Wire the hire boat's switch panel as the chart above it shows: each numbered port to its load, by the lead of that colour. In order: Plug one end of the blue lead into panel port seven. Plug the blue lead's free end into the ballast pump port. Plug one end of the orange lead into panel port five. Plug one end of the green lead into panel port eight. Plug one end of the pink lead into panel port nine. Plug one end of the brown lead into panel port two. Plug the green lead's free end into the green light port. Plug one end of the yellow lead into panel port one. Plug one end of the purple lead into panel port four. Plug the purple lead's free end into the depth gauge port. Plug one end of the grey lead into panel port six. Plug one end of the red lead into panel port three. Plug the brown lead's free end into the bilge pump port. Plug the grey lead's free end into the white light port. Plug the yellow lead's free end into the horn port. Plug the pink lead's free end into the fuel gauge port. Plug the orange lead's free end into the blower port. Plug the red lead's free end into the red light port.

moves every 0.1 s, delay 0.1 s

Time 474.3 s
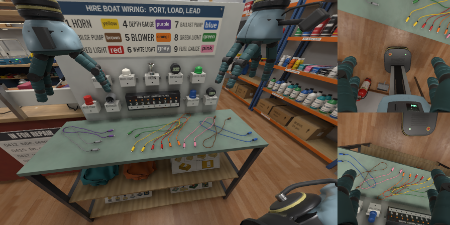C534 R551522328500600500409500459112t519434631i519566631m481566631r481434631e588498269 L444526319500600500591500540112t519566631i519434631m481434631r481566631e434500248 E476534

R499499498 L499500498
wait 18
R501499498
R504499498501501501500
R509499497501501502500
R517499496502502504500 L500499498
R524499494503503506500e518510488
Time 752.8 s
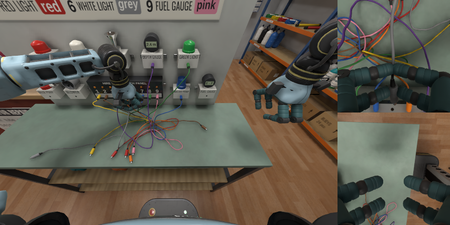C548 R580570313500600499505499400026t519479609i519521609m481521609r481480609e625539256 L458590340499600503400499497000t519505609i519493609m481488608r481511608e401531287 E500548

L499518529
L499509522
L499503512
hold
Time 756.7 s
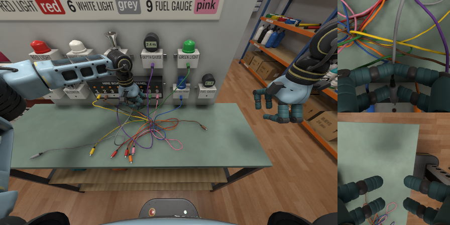C548 R580570313500600499505499400026t519479609i519521609m481521609r481480609e625539256 L457599353500600502400500503000t519505609i519494608m481488608r481511608e407536294 E500548

L499499507
hold
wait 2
L499500500
L499500500501500501500
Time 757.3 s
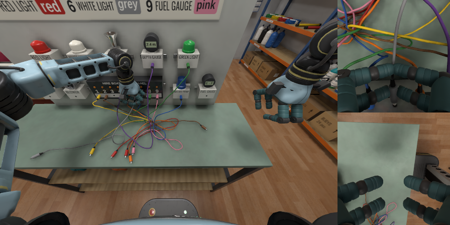C548 R580570313500600499505499400026t519479609i519521609m481521609r481480609e625539256 L457599356501600501400501505000t519505609i519494608m481488608r481511608e409536295 E500548

L499500501
L499499502
L500499503
L500500502
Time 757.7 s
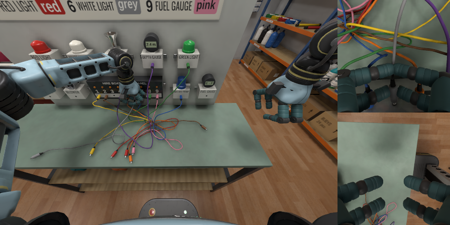C548 R580570313500600499505499400026t519479609i519521609m481521609r481480609e625539256 L457599357500600502400500505000t519505609i519494608m481488608r481511608e410536295 E500548

hold
hold
L499500501t500490492i500514489m500513491r500487491
Lt500488489i500517485m500516487r500484487
L500499503i500517484m500517486
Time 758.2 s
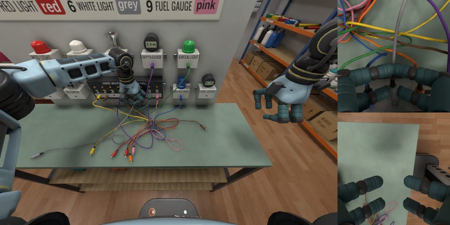C548 R580570314500600499505499400026t519479609i519521609m481521609r481480609e625539256 L457599357500600502400500505000t519505609i519494608m481488608r481511608e410537296 E500548

L500499504501500500500
L500499507
L499500509
L499500512501500500500
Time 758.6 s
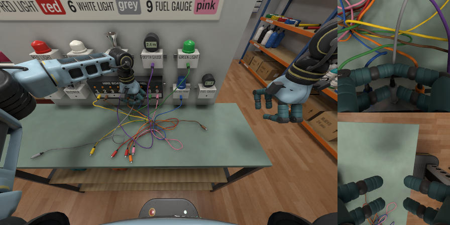C548 R580570314500600499505499400026t519479609i519521609m481521609r481480609e625539257 L457599358500600503400500505000t519505609i519494608m481489608r481511608e411537296 E500548

L499501513
L499501511
hold
L499501506
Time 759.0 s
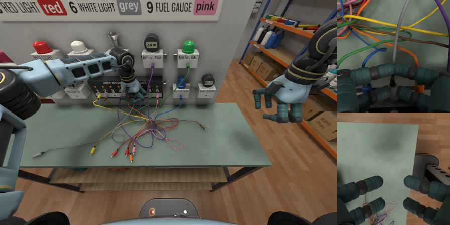C548 R580570314500600500505500400026t519479609i519521609m481521609r481480609e625539258 L457599361500600504400500506000t519505609i519494608m481489608r481511608e412537299 E500548

L500501502
L500500500
L500500498
L500500498
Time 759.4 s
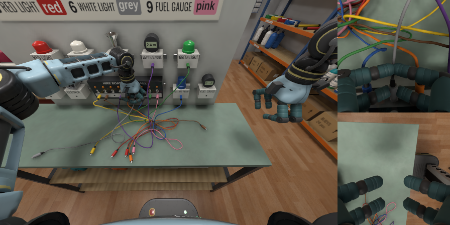C548 R580570314500600500505500400026t519479609i519521609m481521609r481480609e625539258 L457599361500600504400500506000t519505609i519494608m481489608r481511608e412537298 E500548

L500500498
hold
hold
R489499498500495500500 Lm500516486
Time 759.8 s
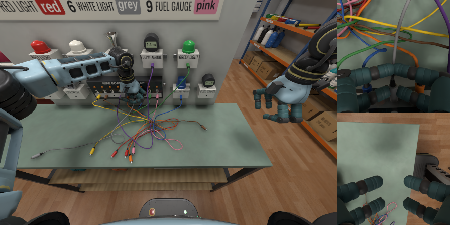C548 R580570314500600499505499400026t519479609i519521609m481521609r481480609e625538256 L457599359500600504400500505000t519505609i519494608m481489608r481511608e411537296 E500548

R476500497500489500500 L500500500t500494493i500510490m500511491r500490491
R454500496500479500500 L500500501t500506498i500497498m500500498r500501498
R437499494500470500500 Lt500514500i500487501m500492501r500509501
R424499493500464500500e473472540 L499499501t500515501i500484502m500490502r500510502
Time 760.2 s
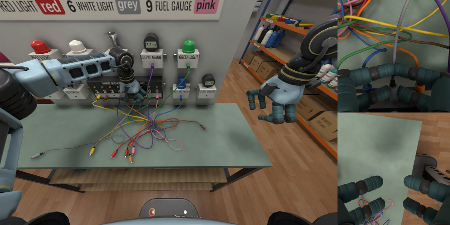C548 R573570313500600499516499401026t519479609i519521609m481521609r481480609e623536260 L457599359500600503400500505000t519506608i519494607m481488608r481512608e411537296 E500548

R418500492500462501500e465470544 L499498500t500512501i500487502m500490502r500509502
R415500492500461501500e457471547 L499494497t500505501i500494501m500491502r500508502
R414500492500461502500e450474547 L499487494t500501500i500498500
R415500491500461502500 L497474485500503500500r500503501
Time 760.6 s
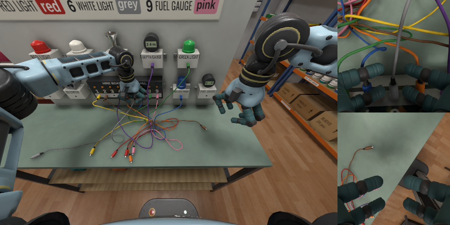C548 R551570311502600499551499414026t519479609i519521609m481521609r481480609e612526274 L457598359500600504400500505024t519521609i519480609m481480609r481520609e411536296 E500548

R418500489500463502500 L496460476499507500500m500501500r500499500
R432499490501469502500 L494446466499512500500m500503500r500497500
R449499492501477502500 L492437459498516500500
R471500495500487502500 L490434455497518500500e481476476
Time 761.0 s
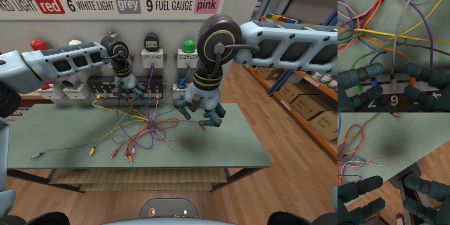C548 R520570308502600500585498448026t519479609i519521609m481521609r481480609e593520288 L456587353500600503401500512026t519521609i519479609m481477609r481522610e407532291 E500548

R487500497500494502500 L488436453497521501500
L479450452497526501500
L467468451498533501500
L452490450498541501500
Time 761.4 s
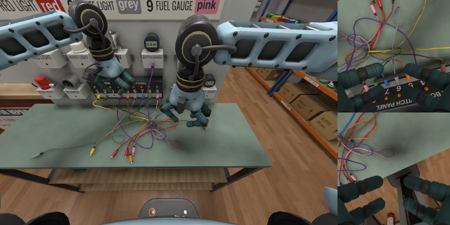C548 R513570307501600500591499458026t519479609i519521609m481521609r481480609e587519291 L452566338501600502406500535026t519521609i519479609m481479609r481521609e399525282 E500548

L441506449498547501500
L436515450498550501500
L438518452498549501500
L450516460499541501500
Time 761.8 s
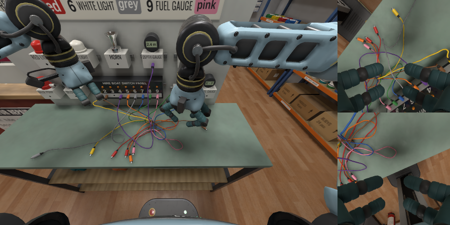C548 R513570307500600500591500458026t519479609i519521609m481521609r481480609e588519291 L434565321501600501435499576026t519521609i519479609m481479609r481521609e384532267 E500548

L464512470499531501500
L480507482499518501500
hold
hold
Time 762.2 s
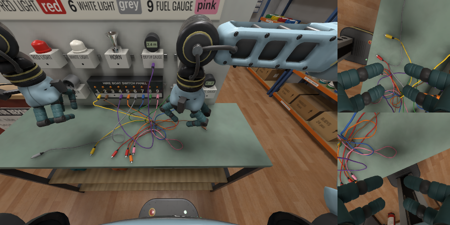C548 R513570307500600500591500458026t519479609i519521609m481521609r481480609e588519292 L420570310501600501471499596026t519521609i519479609m481479609r481521609e377542253 E500548

hold
hold
hold
hold
hold
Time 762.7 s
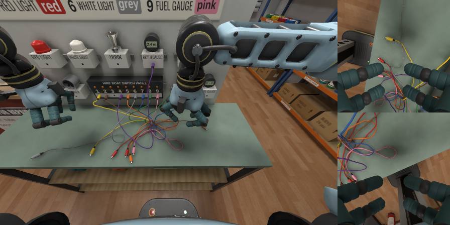C548 R513570307500600500591500458026t519479609i519521609m481521609r481480609e588519291 L419570310500600500473500596026t519521609i519479609m481479609r481521609e376542252 E500548

R503500500 L502498499
hold
hold
R502499499
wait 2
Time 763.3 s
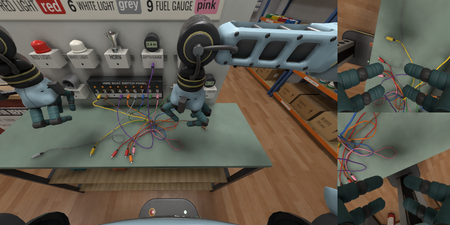C548 R513570307500600500591500458026t519479609i519521609m481521609r481480609e588520291 L419570309500600500473500596026t519521609i519479609m481479609r481521609e376542252 E500548

B500502500
B500509500
B500519500
B500530500
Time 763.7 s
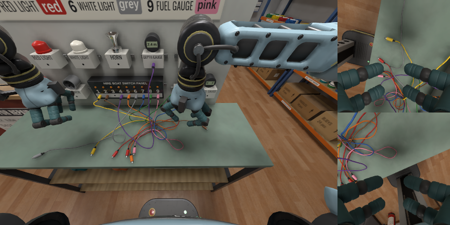C548 R513570307500600500591500458026t519479609i519521609m481521609r481480609e587519291 L419569309500600500473500596026t519521609i519479609m481479609r481521609e376542252 E500548

B500540500
B500549500
B500555500
B500559500
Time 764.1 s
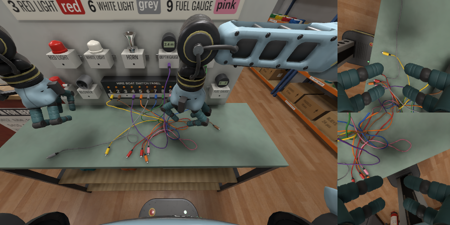C548 R513570307500600500591500458026t519479609i519521609m481521609r481480609e590519291 L419570310500600500472500596026t519521609i519479609m481479609r481521609e379542252 E500548

B500561500
B500562500
B500560500
R501500499 B500556500
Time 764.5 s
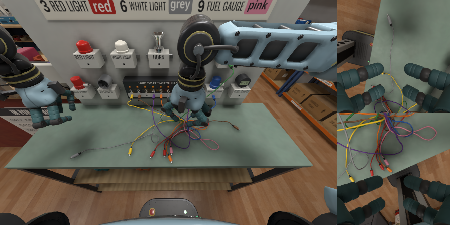C548 R513570307500600500591500458026t519479609i519521609m481521609r481480609e588519291 L419570310500600500473500596026t519521609i519479609m481479609r481521609e376542252 E500548

B500549500
B500542500
B500532500
B500522500
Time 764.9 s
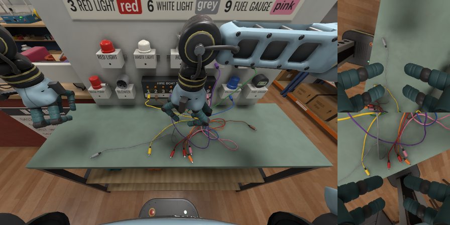C548 R514570307500600500591500458026t519479609i519521609m481521609r481480609e591520291 L420570310500600500473500596026t519521609i519479609m481479609r481521609e379542253 E500548

B500511500
hold
hold
hold
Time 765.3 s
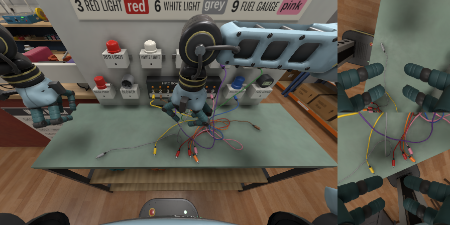C548 R514570307500600500591500458026t519479609i519521609m481521609r481480609e589520291 L420570310500600500473500596026t519521609i519479609m481479609r481521609e377542253 E500548

hold
hold
hold
hold
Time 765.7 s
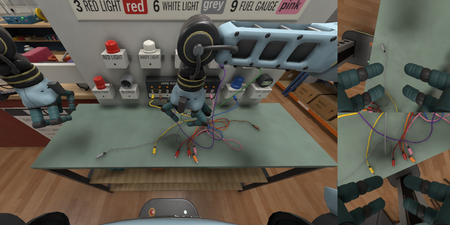C548 R513570307500600500591500458026t519479609i519521609m481521609r481480609e588519291 L419570310500600500473500596026t519521609i519479609m481479609r481521609e376542252 E500548

hold
R500511495
R498523492
R496533489
